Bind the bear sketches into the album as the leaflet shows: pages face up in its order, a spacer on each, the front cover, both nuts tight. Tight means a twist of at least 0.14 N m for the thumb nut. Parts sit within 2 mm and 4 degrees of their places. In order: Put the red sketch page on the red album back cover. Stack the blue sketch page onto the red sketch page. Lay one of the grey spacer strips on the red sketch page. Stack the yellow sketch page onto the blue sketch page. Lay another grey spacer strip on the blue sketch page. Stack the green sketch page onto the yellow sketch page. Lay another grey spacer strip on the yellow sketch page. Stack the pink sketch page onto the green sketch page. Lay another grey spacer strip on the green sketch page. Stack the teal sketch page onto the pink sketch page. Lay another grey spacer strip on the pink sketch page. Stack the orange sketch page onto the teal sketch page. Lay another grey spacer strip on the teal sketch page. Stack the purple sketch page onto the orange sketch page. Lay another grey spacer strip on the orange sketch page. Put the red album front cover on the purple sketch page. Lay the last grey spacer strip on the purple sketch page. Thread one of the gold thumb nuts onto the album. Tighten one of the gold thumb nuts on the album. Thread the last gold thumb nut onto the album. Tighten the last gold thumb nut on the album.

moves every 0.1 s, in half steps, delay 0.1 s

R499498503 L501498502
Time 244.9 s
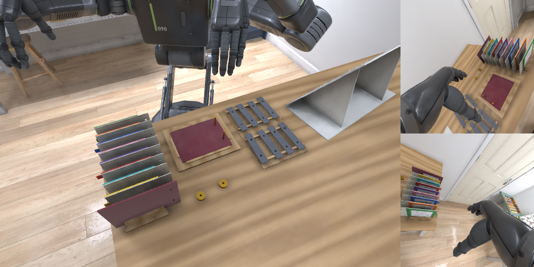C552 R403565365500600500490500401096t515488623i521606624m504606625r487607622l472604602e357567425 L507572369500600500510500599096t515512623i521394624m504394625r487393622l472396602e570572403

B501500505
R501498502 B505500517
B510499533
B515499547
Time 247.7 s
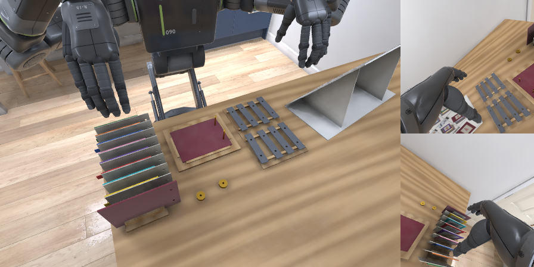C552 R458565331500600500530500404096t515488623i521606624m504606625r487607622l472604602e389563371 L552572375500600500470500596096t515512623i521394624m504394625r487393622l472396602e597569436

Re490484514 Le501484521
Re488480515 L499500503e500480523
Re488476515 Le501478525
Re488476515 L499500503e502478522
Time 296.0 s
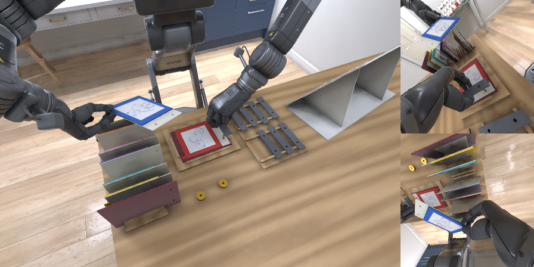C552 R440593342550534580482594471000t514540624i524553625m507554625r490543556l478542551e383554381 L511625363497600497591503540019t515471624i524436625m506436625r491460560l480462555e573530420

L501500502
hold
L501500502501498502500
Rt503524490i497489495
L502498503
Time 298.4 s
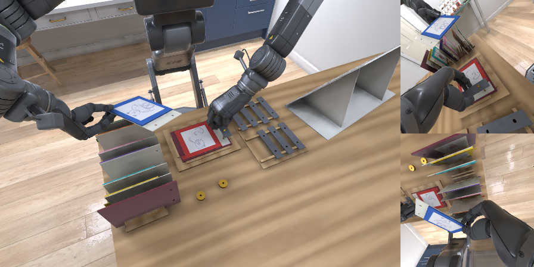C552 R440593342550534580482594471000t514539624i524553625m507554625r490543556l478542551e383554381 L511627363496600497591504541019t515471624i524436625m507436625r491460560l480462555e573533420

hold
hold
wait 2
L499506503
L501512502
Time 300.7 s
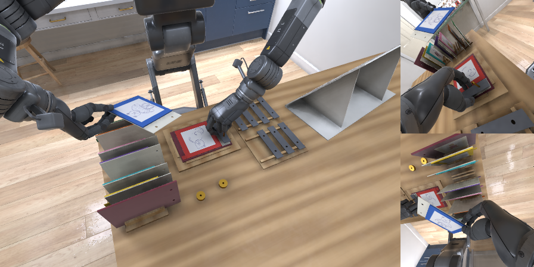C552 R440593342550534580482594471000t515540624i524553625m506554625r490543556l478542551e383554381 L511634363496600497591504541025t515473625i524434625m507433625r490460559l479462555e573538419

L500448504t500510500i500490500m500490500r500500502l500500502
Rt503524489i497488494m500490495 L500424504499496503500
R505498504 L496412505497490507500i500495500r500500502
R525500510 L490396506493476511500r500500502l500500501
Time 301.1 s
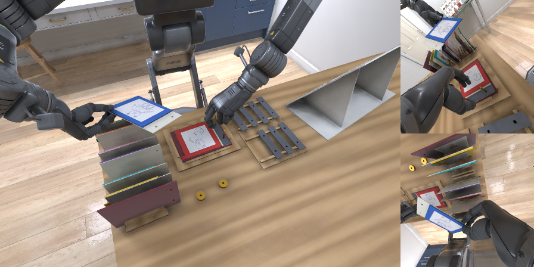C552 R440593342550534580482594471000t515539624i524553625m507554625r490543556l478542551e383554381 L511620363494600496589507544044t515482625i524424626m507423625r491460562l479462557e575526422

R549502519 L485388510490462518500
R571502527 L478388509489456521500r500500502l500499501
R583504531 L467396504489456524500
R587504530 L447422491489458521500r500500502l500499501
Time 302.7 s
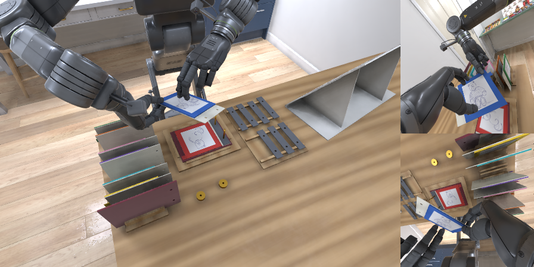C552 R469595352550534580482594471000t515540624i524553625m507554625r490543556l478542551e394558377 L491590359476594475549534580092t514507624i523396621m506404624r489457587l480463570e562501424

Lt499529483i497477487r496420521l489421523
Li499488492r501439495l491428496
Lt502505494m499493495l497462482
Lt502502498r501489494l502489490
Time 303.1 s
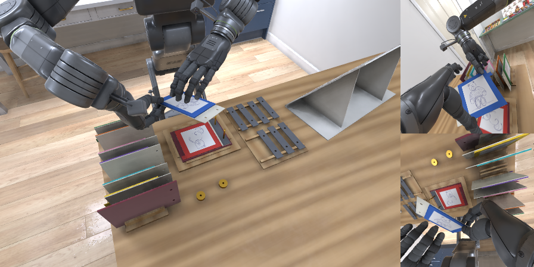C552 R469595352550534580482594471000t515540624i524553625m507554625r490543556l478542551e394558377 L491590359476594475550534580096t514536607i521371608m504372610r487374607l468381591e562501424

Ll502495494
Ll501496495e514514500
Ll499496495e532532501
Le536540501
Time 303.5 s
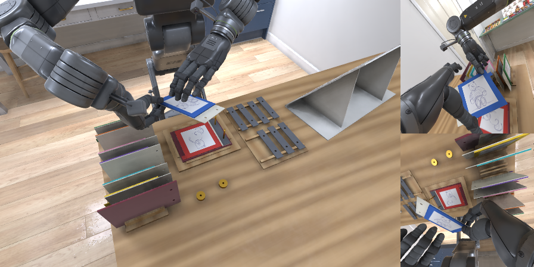C552 R469595352550534580482594471000t515540624i524553625m507554625r490543556l478542551e394558377 L490590359476594475549534580096t515536607i521370607m504370608r487369604l470378588e565504424

Le534540502
Ll499497497e534542502
Rt504524489i496489495 Le535544504
Le533550503
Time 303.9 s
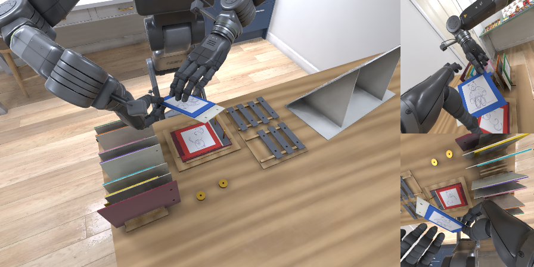C552 R469595352550534580482594471000t515540624i524553625m507554625r490543556l478542551e394558377 L491590359476594475549534580096t515536607i521370607m504370608r487369604l469375584e572513425

Le530556503
L501498502e532556506
Le530560507
Le528570506
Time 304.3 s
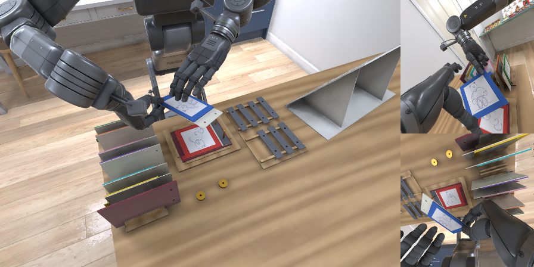C552 R469595352550534580482594471000t515540624i522554625m507553624r490543556l478542551e394558377 L491590359476594475549534580096t515536607i521370607m504370608r487369604l469375583e579525426

Le523578507
L499498503498500501500e520580509
Le516582511
L501500502e507570507
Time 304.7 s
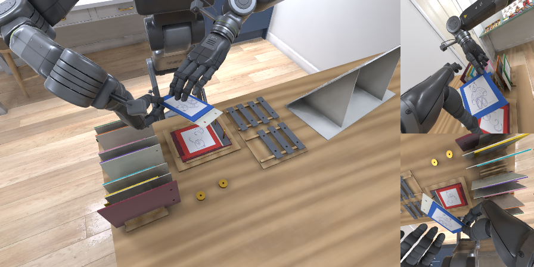C552 R469595352550534580482594471000t515540624i522554625m507553624r490543556l478542551e394558377 L490590359476594475549534580096t515536607i521370607m504370608r487369604l469375583e583541428

L501498502e502534503
Le501508502
hold
hold
Rt502524489i499487495 L498518497501502506500t500498502i500503503m500502502r500502502l501502502
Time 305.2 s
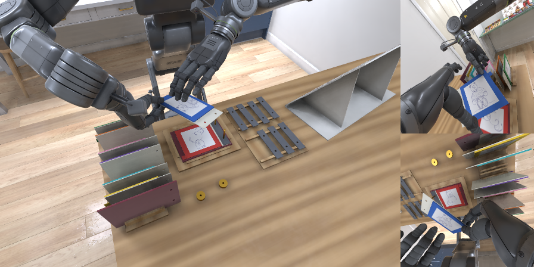C552 R469595352550534580482594471000t515540624i522554625m507553624r490543556l478542551e394558377 L491590359476594475549534580096t515536607i521370607m504370608r487369604l469375583e583546428

L495538489502502511500t500492507i500509507m500508507r500508507l502506507
L494544487504502510500t500489509i500509508m500509508r500509508l502506507
L493540488503502508500t500496503i500502501m500501500r500506505
L490534492501502506500t500503498i500502501m500502501r500502501l500499500
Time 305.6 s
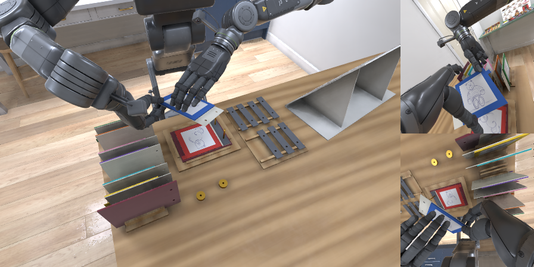C552 R469595352550534580482594471000t515540624i525554625m507554624r490543556l478542551e394558377 L489597356470593477549535580096t515528614i521378614m504378615r487377612l471381590e582552428

Ri496489495 L491528496t500501499i500504502m500504503r500503502l501503503
L494514499t500498501m500504504r500503502
L498504501t500496502i500503502m500503502
Lt500497502i500501501l500501501
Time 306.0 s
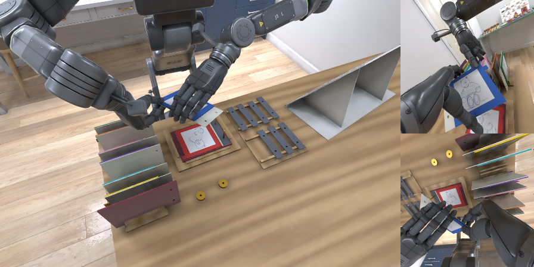C552 R469595352550534580482594471000t515540624i523554625m507553624r490543556l478542551e394558377 L487602355468592478548536580096t515528613i521382616m504380617r487381614l472384593e580556427

Lm500501501
Lt500499501
hold
Lt500497501i500503502m500503501r500507505l500506505
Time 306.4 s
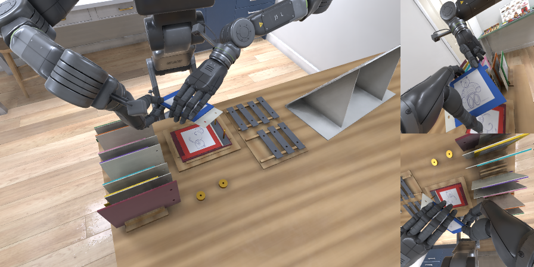C552 R469595352550534580482594471000t515540624i523554625m507553624r490543556l478542551e394558377 L488603355468592478548536580096t515525615i521382617m504381618r487381614l472384594e580556427

Lt500497502i500504503m500506503r500504503l500505504
Lt500491506i500509506m500511507r500505503l500505504
Lt500492505i500502502m500499500r500503502
Lt500490503i500505501m500501499r500505503l500504503
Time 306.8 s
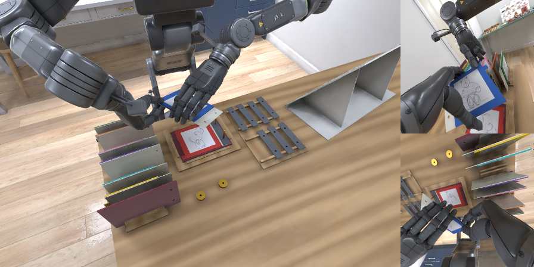C552 R469595352550534580482594471000t515540624i523555625m507553624r490543556l478542551e394558377 L488603355468592478548536580096t515520619i521387621m504389623r487387618l472390598e580556427

Lt501484504i500509502m500502499
Lt501484504i500511503m500505501
L502498503499498498500t501484504i500512504m500505502r500505501l500501501
Lt501484503l500502501
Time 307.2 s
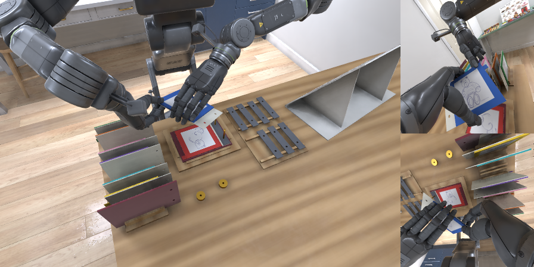C552 R469595352550534580482594471000t515540624i523555625m507553624r490543556l478542551e394558377 L488603355468592478548536580096t515515621i521389620m504391622r487389620l472394601e581556427

Rt501523490 L500498504500498500500t500483503i499512504m500503501
Lt499484503i499513504r500503501
Lt499486503i499515505
hold
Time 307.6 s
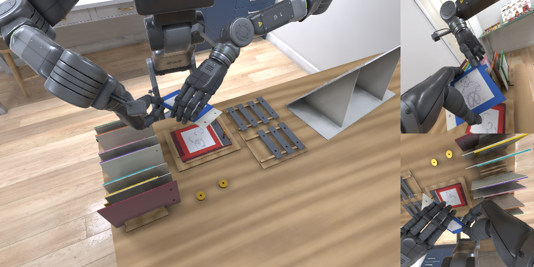C552 R469595351550534580482594471000t515540624i523555625m507553624r490543556l478542551e394558377 L488603355469592477548536580096t515515621i521388620m504391623r487390620l472396602e581556428

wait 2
Li500510504m500491498
hold
Lm500491497
Li499512504m500495499r500505502
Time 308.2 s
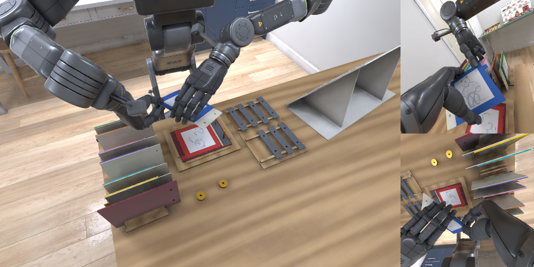C552 R469595351550534580482594471000t515540624i523555625m507553624r490543556l478542551e394558377 L488603355469592477548536580096t515514621i521386620m504383621r487389619l472396602e581556428

Lt500487502m500498500
Li499510503m500500501
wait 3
Rt500512496i500494498m499495498
Rt499500500i500499500m500499500
Rt500499500i500501500m500501500 L500496500
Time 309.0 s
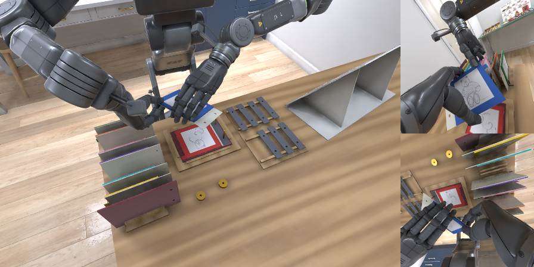C552 R469595351550534580482594471000t515539624i523555625m507553624r490543556l478542551e394558377 L488603355469592477548536580096t515513621i521387620m504381621r487389620l472396602e581556428

R499496498t500499500i499502500m500502500
R487488475496498500500t500499500i499502500m500503500
R474480450489494502500t500498500i500503500m500503500
R468480437473486503500 L502504503503492498500
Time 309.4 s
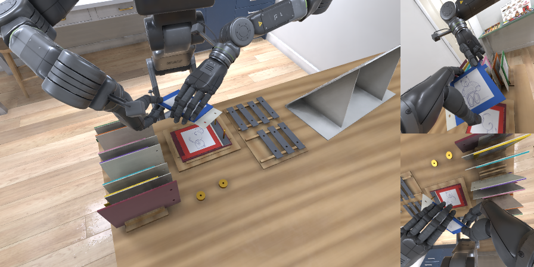C552 R467594348549536580482593469005t515537625i522557625m507556625r490543556l478542551e396556376 L488602355469592477548536580096t516513621i520387620m504381621r487389620l472396602e580556427

R472486437457478503500t500498500m500502500r500498503l500499501 L505510504506484499500
R477490441447472502500r500498506l501498505 L506516506508478497500
R483492447446472503500m499501501r500499504l500498504 L508520505511472495500e486520492
R482494448444472504500i501500500r500500502l500499506 L509524504513464494500e481520488
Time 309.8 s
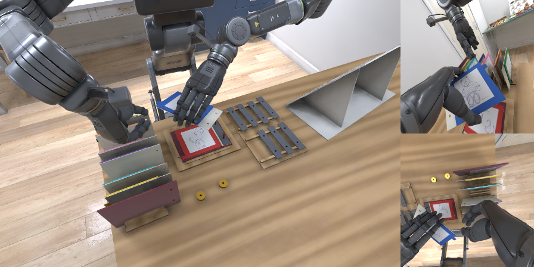C552 R461593334535560572488579439009t515535625i523559625m507558625r490541560l479540554e396550375 L489606355473594478537531588096t516513621i520387620m504381621r487389620l472396602e578561427

R482496448444472504500r500500502l500499504 L511528503516460495500
R480494449444472504500l501499504 L511528503516458495500
R481496451446472503500r500500502l501500502 L513530501517456494500
R481496451446470503500r500500502 L511530503517456494500
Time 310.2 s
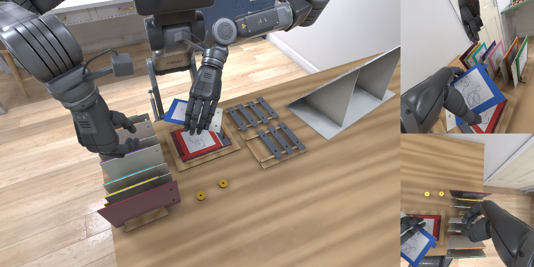C552 R456593321519586547502548412010t515535625i524559625m506559626r490541563l479539559e390548377 L491612356483597483510519598096t516513621i520387620m504381621r487389620l472396602e572566424

R481498451444470504500r500500502 L511530503517458494500e459512476
R481498451446472503500r500500502 L511528503515460493500e460508478
R480502453447472502500 L513526501515462493500
R480508453447472502500 L509522504513468494500
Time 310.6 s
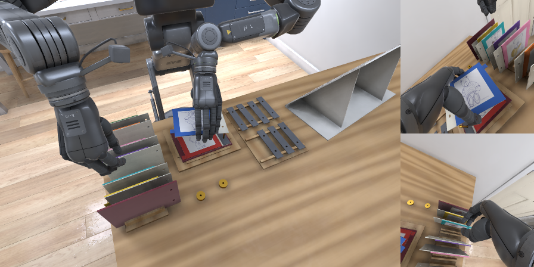C552 R451593308510599513522511403010t515535625i524559625m506559626r490541565l479539560e382550381 L494619356491599491480507598096t516513621i520387620m504381621r487389620l472396602e564569420

R481520458450474503500 L508518502510474496500
R486538471463482502500 L506512501508482497500
R493548485478490499500 L506506501505488497500
R499534494490496499500 L504502502502494499500
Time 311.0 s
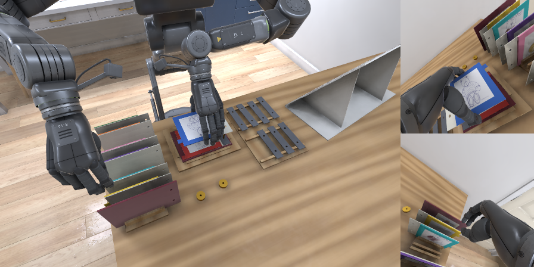C552 R447600299508598484538482409010t515535625i524559625m506559626r490541566l479539560e377555384 L496623356495600497463501593096t516513621i520387620m504381621r487389620l472396602e560571418

hold
hold
hold
R499512506 L500508507500502500500
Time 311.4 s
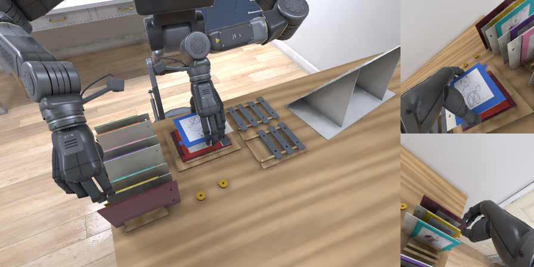C552 R447603298508598481538479410010t515535625i524559625m506559626r490541566l479539560e377556384 L496623356495600497462501592096t516513621i520387620m504381621r487389620l472396602e559571418

R497526507 L498518508
R499530506 L500520507498502501500
R499522503 L500512504498502501500
R500520504 L502508503
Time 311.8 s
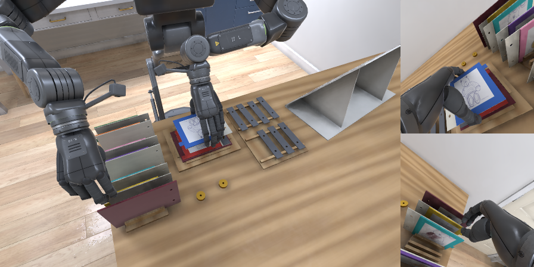C552 R446608299508598481538480410010t515535625i524559625m506559626r490541566l479539560e377559385 L496627357495600497463501593096t516513621i520387620m504381621r487389620l472396602e560573419

R502518503 L501508502
R501510502
L499500503
hold
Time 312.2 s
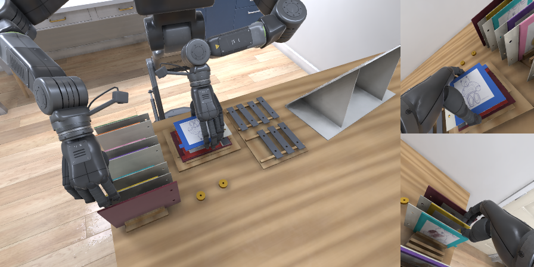C552 R446611299508598481538480410010t515535625i524559625m506559626r490541566l479539560e377560385 L496628357495600497463501593096t516513621i520387620m504381621r487389620l472395602e559574419

hold
L502500503
L502504503
L501508502
L501508502
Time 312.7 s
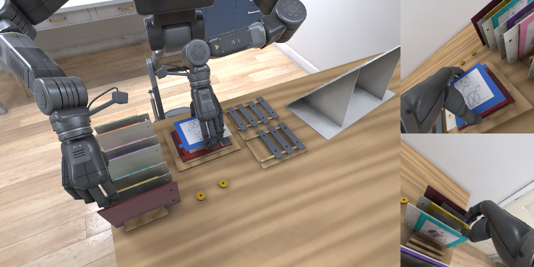C552 R446611299508598481538480410010t515535625i524559625m506559626r490541566l479539560e377560385 L496629357495600497463501593096t516513621i520387620m504381621r487389620l472395602e559574419

hold
hold
hold
Rt500506500i500495500m500494500 L501506502e501498497
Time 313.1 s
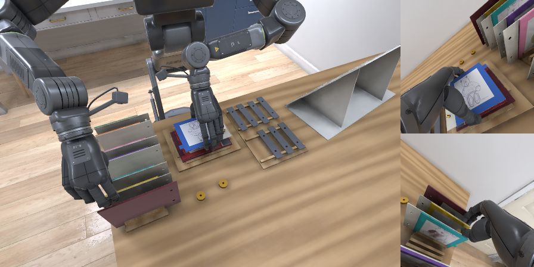C552 R446611299508598481538480410010t515535625i524559625m506559626r490541566l479539560e377560385 L495630357495600497463501593096t516513621i520387620m504381621r487389620l472395602e559575420

L501514502
Rt500506500i500494500m500494500 L501518502
Rt500503499i499498500m500498499 L501518502
Rt501512495i498495497m499494496r500500499l500500499 L502514503
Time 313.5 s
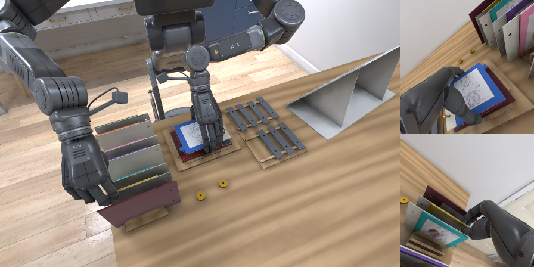C552 R446611299508598481538480410002t515538625i524555626m506554627r490541566l479539560e377560385 L496634357495600497463501593096t516513621i520387620m504381621r487389620l472395602e559576420

Rt502522491i498491496m499490494r500500497l500500497 L502508503
Rt503527488i498488495m499487493 L501504502
Rr500500497l501500497 L501500502
Rr500500497
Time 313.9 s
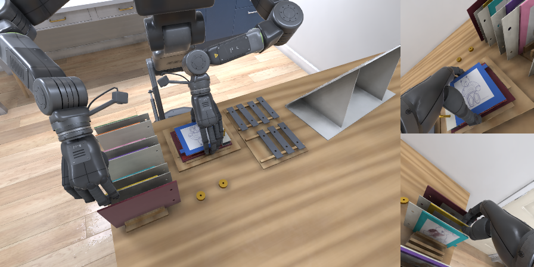C552 R446611299508598481538480410000t515540624i525554625m507554625r490541563l479539557e377560385 L496636357495600497463501593096t516513621i520387620m504381621r487389620l472395602e558577420

Rl501501498
R502496503r500500497l500501498 Lt499491502i500507503r500504501
R504484502504500502500 Lt500497501i500502501r500501500
R503472498510500505500r500501497l500500498 Lt500501500i500500499r500499500
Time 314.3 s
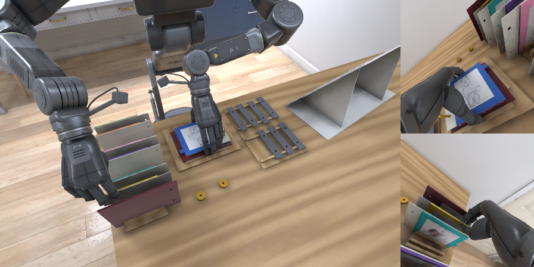C552 R446611299508598482538480410000t515540624i525554625m507554625r490541559l479540554e377559385 L496636357495600497463501593096t516513621i520386620m504381621r487389620l472395602e558577420

R504464495522500510500 Lt500501499i500499499m500498499r500499499l500498499
R503456493532500513500t503525489l500501498 Lt500502499i500499499m500497498r500498499l500497498
R505424497522500510500 Lt499502499i500498499m500497498r500498498l500497498
R504394502i496489495r499501499 L501494502t500506497i500495496m500495495r500493496l500493495
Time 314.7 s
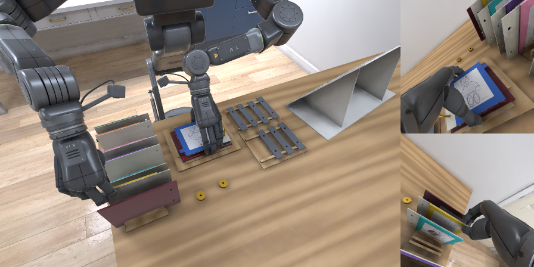C552 R447603298501600499539498408000t515540624i525553625m507554625r490541557l478541552e384552380 L496636357495600497463501593096t516516620i520385618m504378620r487387618l472393601e558577420

R500388504501500502500 L500478504t500510495i500493495m500496495r501490493l500491493
R500400504 L500462504t502510495m500499496l500493494
R502422503 L501452502t498506496l500495495
R501446502 L501450502t499503498m500502500l499496496e505472490
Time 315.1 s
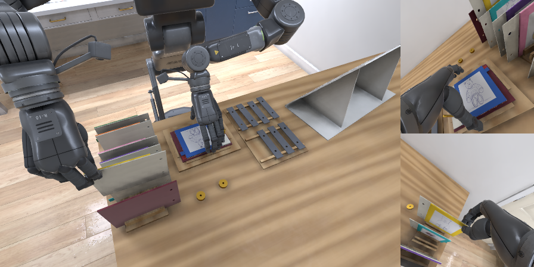C552 R447582298500600500539500408000t515540624i523554625m507553625r490542556l478541551e385544379 L496631357495600497463501593096t517527615i521378613m504375614r488377612l472385594e559574419

R501472502 L501454502
L501462502t500502499
L501478502
hold
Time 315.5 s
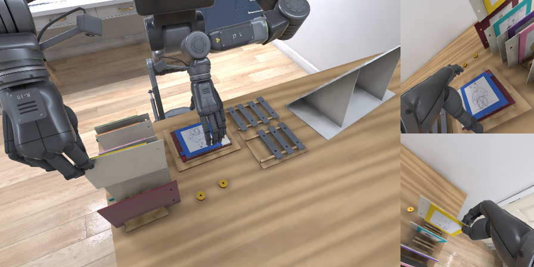C552 R447577298500600500539500408000t515540624i523554625m507553625r490542556l478541551e385542378 L496622357495600497463501593096t515529613i521377613m504377615r488376611l471383592e560570418

hold
hold
Lt500499500i501501501
Lt500496503i501505504m500503502r500508503l500499499
Lt500491507i502511508m501508506r499541505l501520512
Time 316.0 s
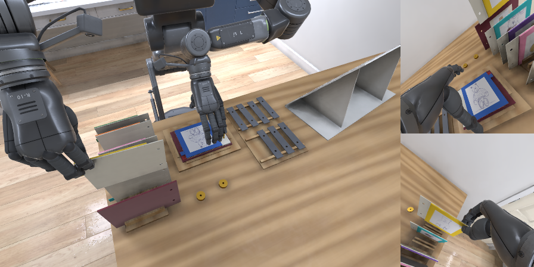C552 R447577298500600500539500408000t515540624i523554625m507553625r490542556l478541551e385542378 L496622357495600497463501593096t515528614i521379615m504377615r488378612l471382592e560570418

Lt499486509i502513509m502513509r501575481l505558509
Lt500487506i502513507m502513508r502567456l507574481
Li501507503r502535455l506551458
Lr501508478
